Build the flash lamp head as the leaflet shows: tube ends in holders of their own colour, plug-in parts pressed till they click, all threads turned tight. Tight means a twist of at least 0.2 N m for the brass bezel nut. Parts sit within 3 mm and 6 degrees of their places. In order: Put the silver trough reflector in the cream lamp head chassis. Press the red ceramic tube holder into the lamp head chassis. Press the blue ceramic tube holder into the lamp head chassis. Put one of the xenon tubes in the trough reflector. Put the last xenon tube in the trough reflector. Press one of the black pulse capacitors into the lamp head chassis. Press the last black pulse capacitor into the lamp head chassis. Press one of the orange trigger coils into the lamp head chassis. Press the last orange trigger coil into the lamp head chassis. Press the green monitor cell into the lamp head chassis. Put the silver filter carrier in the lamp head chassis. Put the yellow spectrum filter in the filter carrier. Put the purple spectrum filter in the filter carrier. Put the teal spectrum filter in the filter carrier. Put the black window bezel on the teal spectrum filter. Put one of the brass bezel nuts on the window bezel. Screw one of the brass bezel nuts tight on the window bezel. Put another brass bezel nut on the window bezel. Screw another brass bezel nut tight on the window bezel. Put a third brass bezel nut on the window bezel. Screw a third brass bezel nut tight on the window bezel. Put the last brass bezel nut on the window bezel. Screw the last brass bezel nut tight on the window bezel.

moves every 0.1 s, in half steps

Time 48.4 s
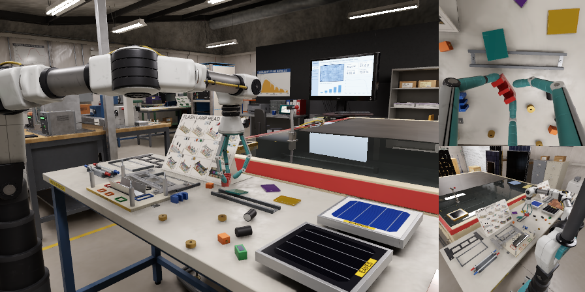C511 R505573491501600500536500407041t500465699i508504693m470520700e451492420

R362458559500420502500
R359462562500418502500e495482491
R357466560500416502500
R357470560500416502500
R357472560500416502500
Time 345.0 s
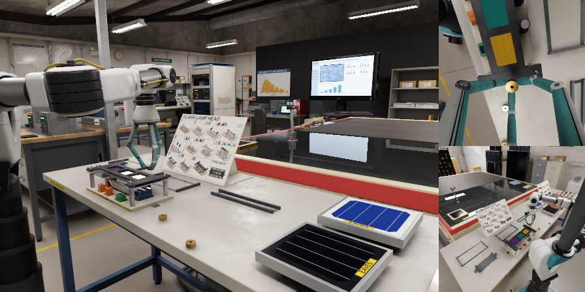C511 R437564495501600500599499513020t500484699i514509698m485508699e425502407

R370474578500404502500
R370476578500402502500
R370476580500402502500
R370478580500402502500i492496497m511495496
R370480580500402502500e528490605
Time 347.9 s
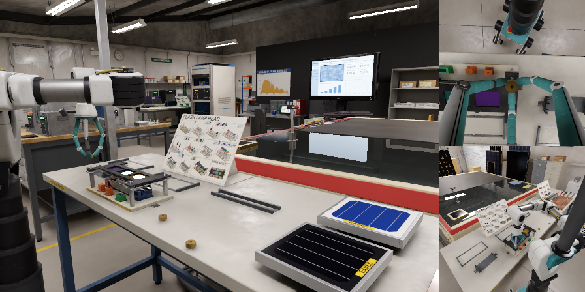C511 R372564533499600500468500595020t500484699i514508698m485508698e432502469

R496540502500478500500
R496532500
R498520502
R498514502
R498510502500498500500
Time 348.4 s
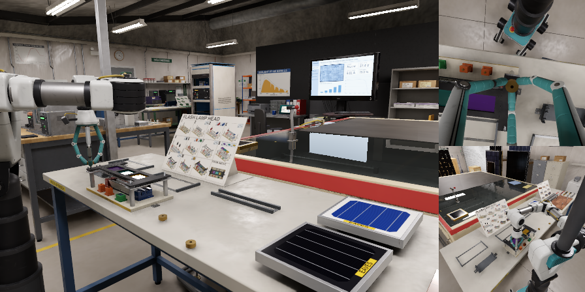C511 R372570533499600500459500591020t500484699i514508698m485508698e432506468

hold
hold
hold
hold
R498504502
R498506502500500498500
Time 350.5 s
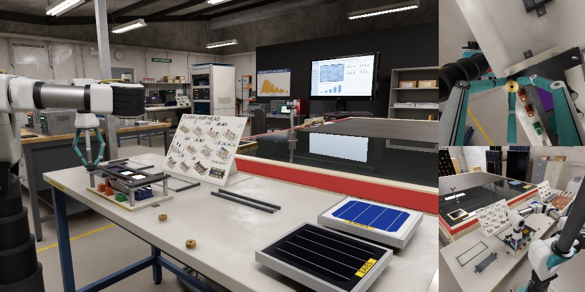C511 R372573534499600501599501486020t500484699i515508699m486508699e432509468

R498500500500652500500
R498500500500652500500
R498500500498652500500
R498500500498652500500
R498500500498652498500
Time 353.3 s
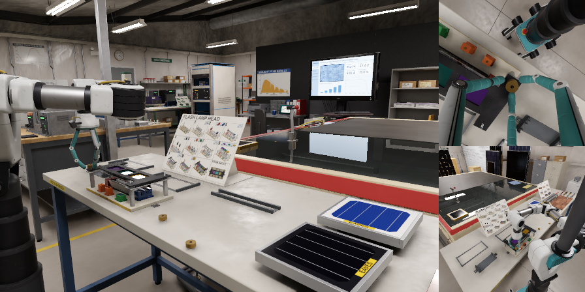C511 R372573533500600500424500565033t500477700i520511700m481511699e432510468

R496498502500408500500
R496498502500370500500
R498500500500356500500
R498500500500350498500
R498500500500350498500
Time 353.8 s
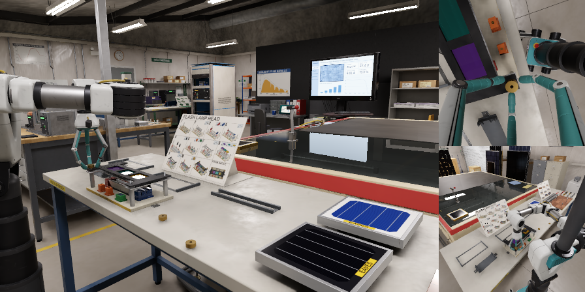C511 R372573533500600500400500492033t500477700i520511700m481511699e432509468

R498498502500348498500
R496498502498348500500
R496498502498348500500
R498498502500348500500
R498498502500348500500
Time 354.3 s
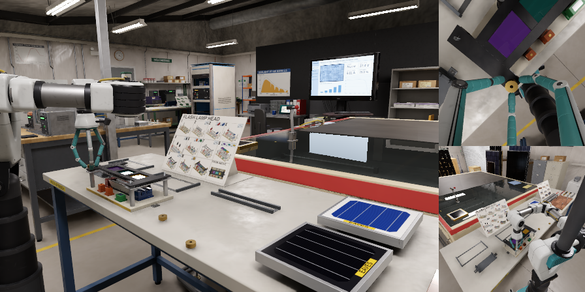C511 R372573533500600500448500415033t500477700i520511700m481511699e432508469

R498498500500350500500
R498498500500350500500
R498498502500348500500
R498498502500348500500
R498498502500348500500
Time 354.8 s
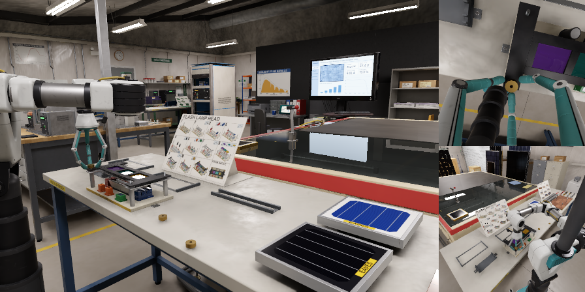C511 R372573533500600500556500417033t500477700i520511700m481511699e432507468

R496498502500348500500
R496500502500348500500
R496500500500348500500
R498500502500350500500
R498498502500350500500
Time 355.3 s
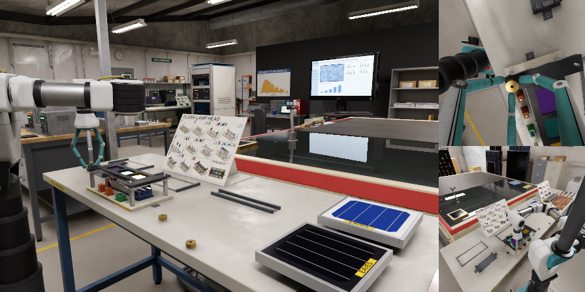C511 R372573533500600500600500497033t500477700i520511700m481511699e432506468

R498498502500348500500
R498498502498348500500
R498498500498348500500
R498498502500348500500
R498498502500348500500
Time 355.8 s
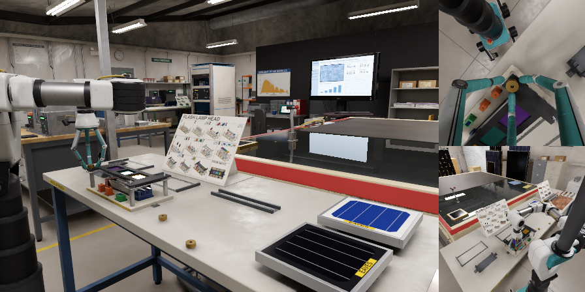C511 R372573533500600500553500585033t500477700i520511700m481511699e432506468

R498500502500348500500
R498500502500356500500
R496500502500396500500
R496498502500440500500
hold
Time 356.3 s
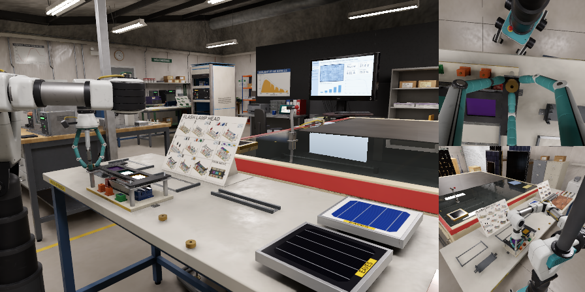C511 R372573534499600500462500592033t500477700i520511700m481511699e432506468

Rt500503500i497498500m502499501
Rt500505500i495497500m504498501
Rt500505500m504498500
Rt500503499i496498499m504498499
Rt500511497i487493495m514492495
Rt500511496i486492495m514492495
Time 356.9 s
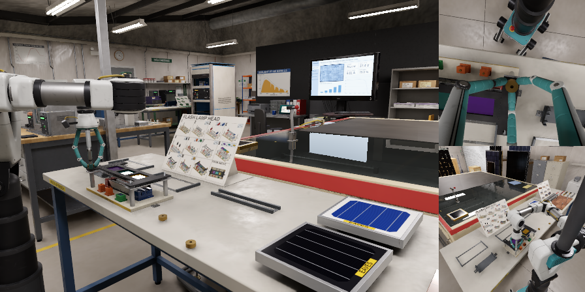C511 R372573533499600500459500591020t500484699i514508699m485508699e432506468

hold
Rt500509497i488493496
Rm512494496
Rt500508498i489493496
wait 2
R498498500500546500500
R498498500500592500500e501494494
R498498500500630500500
R498498502498646500500
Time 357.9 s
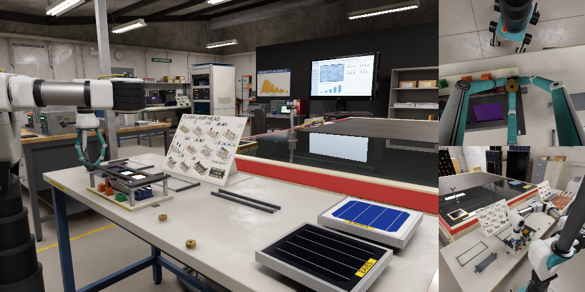C511 R372573533499600500485500599020t500484699i515507699m486509699e432505468

R498498502500650500500t500507498i489495497m508494497
R498498502500652500500t500508498i488495496m510493496
R496498502500652498500t500509497i487494495m511492495
R498498502500652500500t500510497i486493495m512492495
R498498502500652500500i486494495m511492496
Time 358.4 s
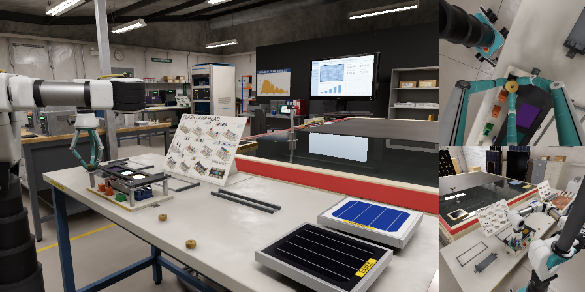C511 R372573533500600500577500563020t500484699i515508699m486508699e432506468

R498498500500652500500m512492496
R498498500500650500500i486493495
R498498502500650500500
R498498502500652500500
R498498502500652500500
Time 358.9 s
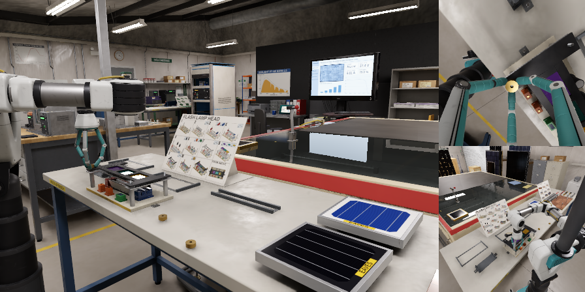C511 R372573533499600501594501466020t500483699i514507699m486508699e432507468

R498498502500652500500t500509497i487494495m511493495
R498498502500652500500
R498498500500652500500
R498498500498652500500t500510497i486494495m513493495
R498496500498652500500t500512496i484492494m515492494
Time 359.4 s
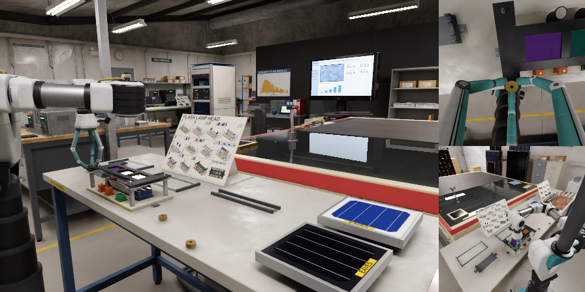C511 R372573534500600501507501400020t500483699i514508699m485508699e432508468

R498496502498652500500m516491494
R498498500500650498500
R496498500500650498500e500498498
R496496500500652498500i484491494
R498496500500652500500
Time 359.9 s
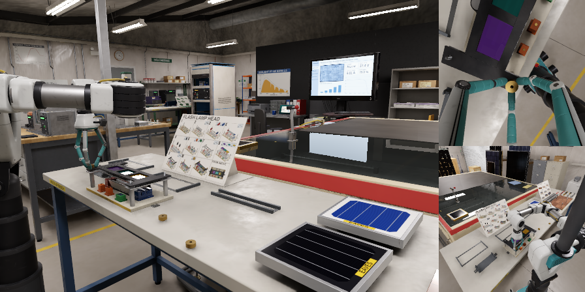C511 R372573534500600500418500443020t500484699i514508699m485508699e432508469

R498496500500652500500
R498496500500652500500
R498496500500652500500
R496498502500644500500t500509498i488493496m512493496
R498498502500604500500t500503499i496498499m504498499
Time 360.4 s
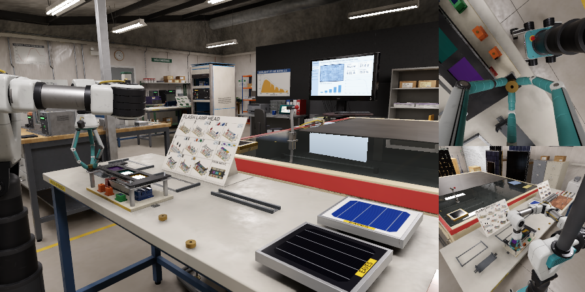C511 R372573533500600500406500533020t500484699i514508699m485508699e432510468

R498498502500560500500t500499500i501500500m499500500
Rt500499500i501501500m499500500
Rt500498500i501501500m498501500
Rt500498500i501501500m498501500
Rt500497500i502502500m497502500
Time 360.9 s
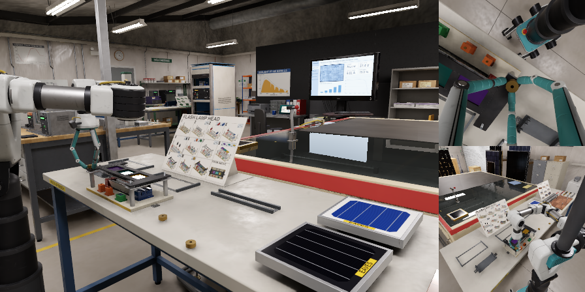C511 R372573533500600500423500564027t500480699i517510699m482510699e432510468

Rt500498500m498501500
R496498500t500498500i502502500m498501500
Ri502501500
Rt500498500m499501500
R498498502
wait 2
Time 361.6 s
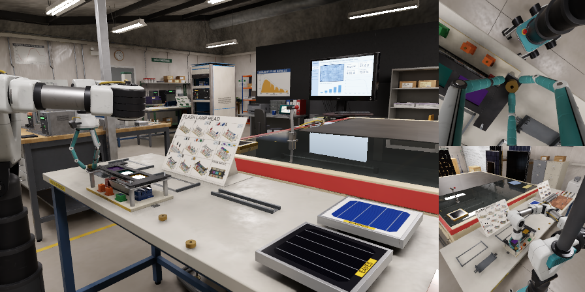C511 R372573533500600500423500564033t500477699i519511700m480511700e432510468

hold
R498498502500454500500
R498498502500408500500
R498498502500370500500
R496498500500356500500
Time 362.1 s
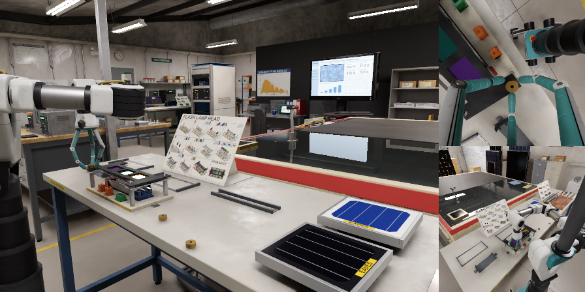C511 R372573534500600500402500522033t500477699i519511700m480511700e432510468

R496500500500350500500
R496500500500348500500
R498500502500348498500
R498498502500348498500
R498498502500348500500
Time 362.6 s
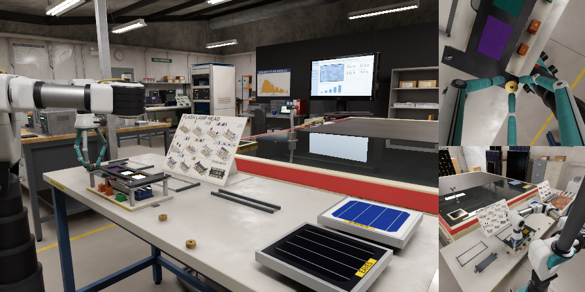C511 R372573533500600500432500427033t500477699i519511700m480511700e432509468

R496498502500350500500
R496498502500350500500
R498498502500350500500
R498498500500348500500
R498498500500348500500
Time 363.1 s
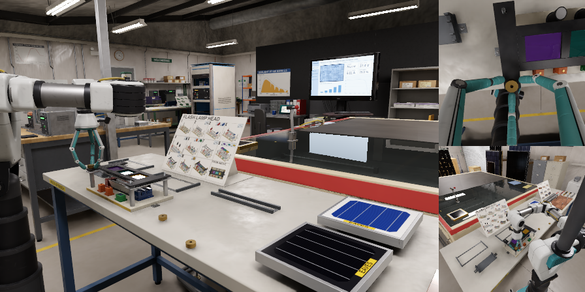C511 R372573533500600500528500404033t500477699i519511700m480511700e432508468

R498498500500348500500
R498498502500348500500
R498498502500348500500
R498498502500348500500
R496498502500348500500
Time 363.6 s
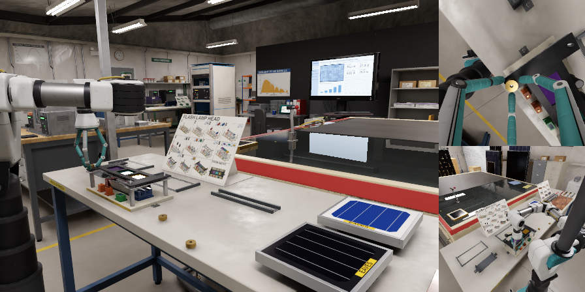C511 R372573533500600500597500476033t500477699i519511700m480511700e432507468

R496500502500350500500
R496500502500350500500
R498500502500350500500
R498498502500348500500
R498498502500348500500
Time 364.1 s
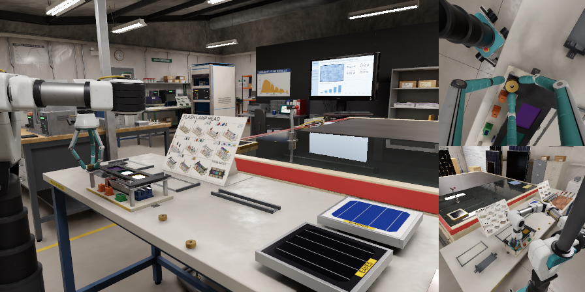C511 R372573533500600500570500572033t500477699i519511700m480511700e432506468

R498498502500348500500
R498498502500348500500
R498498500500348500500
R498498500500356500500e500490496
R498500502500396498500
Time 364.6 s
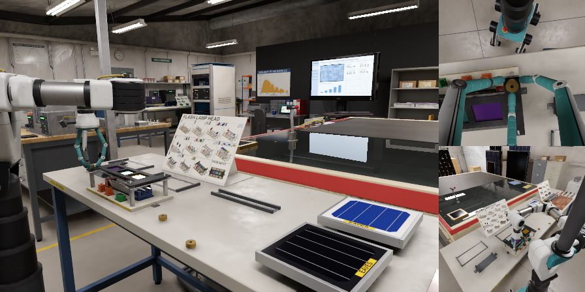C511 R372573533499600500475500597033t500477699i519511700m480511700e432506468

R498500502500440498500
hold
Rt500501501i498498500m502499500
Rt500504501i496497500m504498500
hold
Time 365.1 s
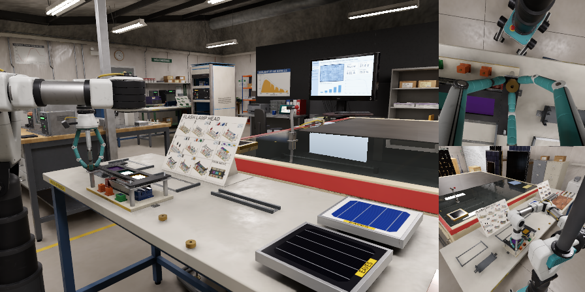C511 R372573533500600500459500591029t500478700i518510700m482511699e432505468

R496498502t500501500i499500500m501500500
Rt500508497i490495497m509495497
Rt500515495i481489493m518489493
Rt500521492i473485488m526485488
Rt500515495i479488491m520488492
Rt500514495i481488492m518489492
Rt500513496m518488493
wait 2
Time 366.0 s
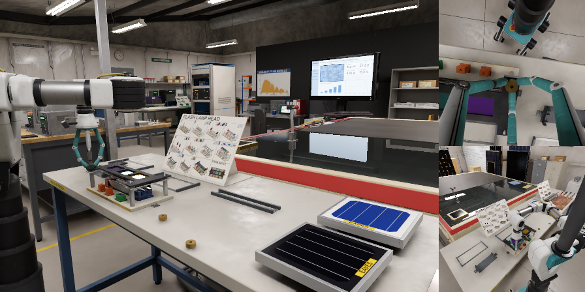C511 R372573534500600500459500591019t500484698i514508699m486509699e432505468

R498498500498546500500
R498498500498592500500
R498498500500630500500
R498496500500644500500
R498496500500650500500
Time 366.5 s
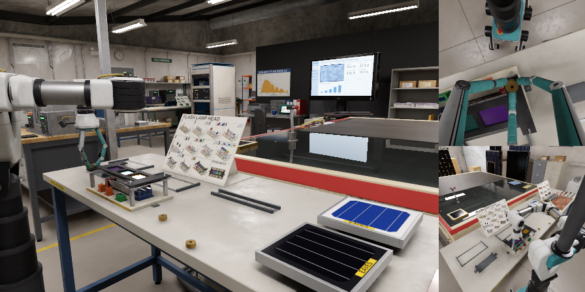C511 R372573534500600500515500599019t500484698i514508699m487509699e432505468

R498498500500652500500
R498498500500652500500
R496498500500652500500
R496496500500652500500i481490492m516487493
R496496500500652500500
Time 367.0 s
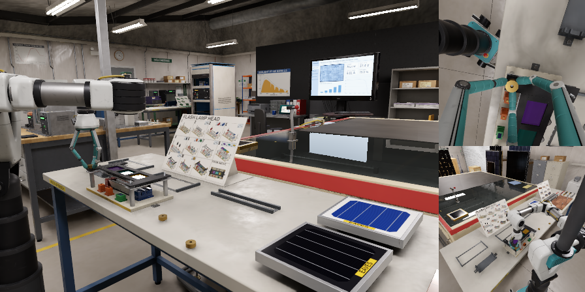C511 R372573533499600500593500537019t500484698i514508699m487509699e432506468

R496496502500650500500t500513496i481491492m515487493
R496498502500650500500
R496498502500652500500
R496496502500652498500
R496496502500652498500
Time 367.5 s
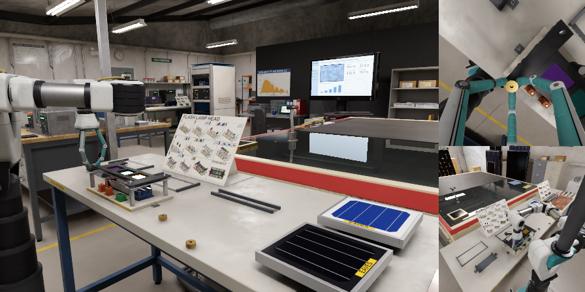C511 R372573533500600500579501438019t500484698i514508699m487508699e432507468

R498496502500652500500e500496496
R498496502500652500500
R498496500500652500500
R498496502500650500500
R498496502500650500500
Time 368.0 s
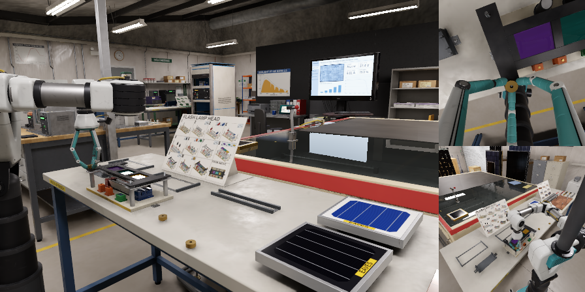C511 R372573533500600500487500401019t500484698i514508699m486508699e432507468

R498496502500652500500
R498496502500652500500
R498496502498652500500
R498496502498652500500i483489493
R498496502498652500500
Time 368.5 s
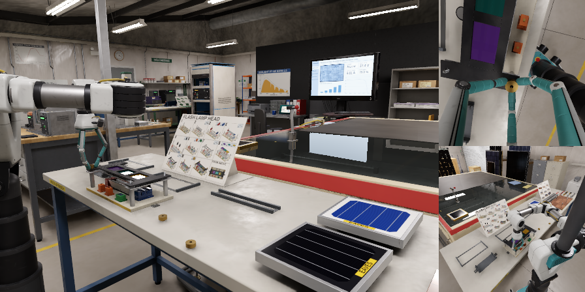C511 R372573533500600500408500461019t500484698i513508699m486508699e432509468

R498496502500652498500
R498496500500652498500
R498496500500644498500t500510497i487492495m512491495
R498496500500604500500t500503499i495497498m504497498
R498498500500560500500t500499500i501500500m499500500
